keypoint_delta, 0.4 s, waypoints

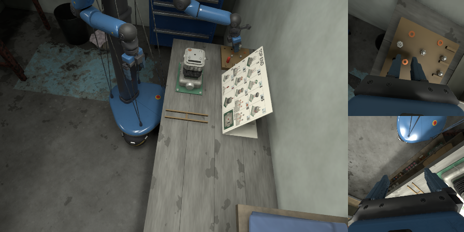R -126 853 763, 8 99 -6, 60 0 80, 94. L 485 983 1125, 33 94 4, 14 -1 -99, 28. Base. Camera 1046, 7 86 51, 100 -8 0

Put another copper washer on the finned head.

R500500500 L503524500501500501499500500 B500500500
